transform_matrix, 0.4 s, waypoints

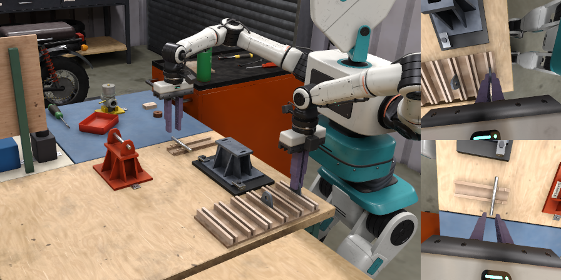R 513 -335 910, 0 0 -100, 99 17 0, 26. L 326 130 904, 0 0 -100, -99 -15 0, 6. Camera 1067 1069 1583, -40 -81 -43, -90 43 4
right matrix: -0.166 0.986 -0.001 0.513 0.986 0.166 0.004 -0.335 0.004 0.000 -1.000 0.910; gripper: 0.026
left matrix: 0.150 -0.989 0.000 0.326 -0.989 -0.150 0.003 0.130 -0.003 0.000 -1.000 0.904; gripper: 0.006

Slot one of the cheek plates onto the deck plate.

right matrix: -0.166 0.986 0.002 0.516 0.986 0.166 0.001 -0.342 0.000 0.002 -1.000 0.908
left matrix: 0.150 -0.989 0.000 0.326 -0.989 -0.150 0.003 0.130 -0.004 0.000 -1.000 0.904; gripper: 0.000
